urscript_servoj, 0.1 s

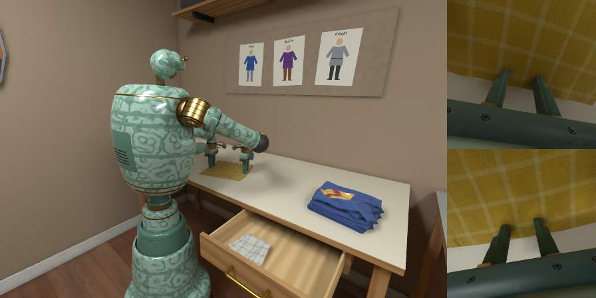R joints 63 34 -75 87 94 -101 -25, 497 -185 813, 0 0 -100, 95 30 0, 37. L joints 63 17 -82 92 92 -107 36, 426 37 815, -1 -1 -100, -95 -32 1, 36. Torso joints 333. Base. Camera -513 -885 1320, 72 63 -29, 66 -76 -1
servoj([1.1050, 0.5848, -1.3106, 1.5185, 1.6348, -1.7627, -0.4378]) # right
rq_move(170) # right
servoj([1.1033, 0.3005, -1.4302, 1.6144, 1.6121, -1.8733, 0.6287]) # left
rq_move(170) # left
set_torso([0.333])
set_base([0.000, 0.000, 0.0000])

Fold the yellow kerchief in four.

servoj([1.1011, 0.5805, -1.3111, 1.5107, 1.6294, -1.7571, -0.4343]) # right
rq_move(177) # right
servoj([1.0980, 0.2990, -1.4312, 1.6102, 1.6049, -1.8684, 0.6246]) # left
set_base([0.000, 0.000, 0.0002])
